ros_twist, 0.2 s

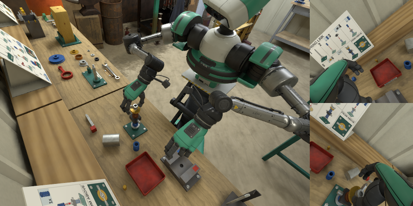R 489 -87 208, 0 -1 -100, 100 -10 1, 53, tips 16 14 124, 24 82 126, 6 82 125, -10 40 66, -22 39 59. L 509 182 249, -1 -1 -100, -100 8 1, 67, tips 15 -6 124, 24 -88 126, 6 -88 125, -10 -40 66, -21 -39 60. Camera 780 274 755, -52 -43 -74, -72 69 10

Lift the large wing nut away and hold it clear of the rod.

right_twist: {linear: {x: 0.013, y: -0.102, z: -0.001}, angular: {x: 0.00, y: 0.00, z: 0.00}}
right_gripper: {position: 0.056}
right_thumb: {thumb_x: -0.002, thumb_y: -0.005, thumb_z: -0.004}
right_index: {index_x: 0.000, index_y: 0.000, index_z: 0.000}
right_middle: {middle_x: 0.000, middle_y: 0.000, middle_z: 0.000}
right_ring: {ring_x: 0.000, ring_y: 0.000, ring_z: 0.000}
right_little: {little_x: 0.000, little_y: 0.000, little_z: 0.000}
left_twist: {linear: {x: 0.001, y: -0.002, z: 0.000}, angular: {x: 0.00, y: 0.00, z: 0.00}}
left_gripper: {position: 0.067}
left_thumb: {thumb_x: 0.000, thumb_y: 0.000, thumb_z: 0.000}
left_index: {index_x: 0.000, index_y: 0.000, index_z: 0.000}
left_middle: {middle_x: 0.000, middle_y: 0.000, middle_z: 0.000}
left_ring: {ring_x: 0.000, ring_y: 0.000, ring_z: 0.000}
left_little: {little_x: 0.000, little_y: 0.000, little_z: 0.000}
